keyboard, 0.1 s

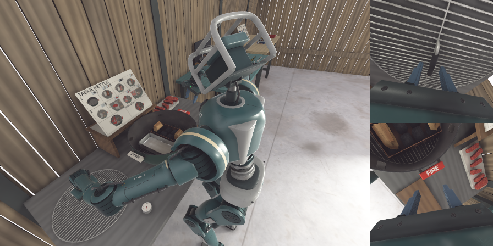R 1 551 980, -25 95 16, -65 -29 70, 57. L -566 804 464, -26 95 15, -52 0 -85, 41. Base. Camera 856, -4 61 79, 100 7 0

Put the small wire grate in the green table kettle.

L> f3
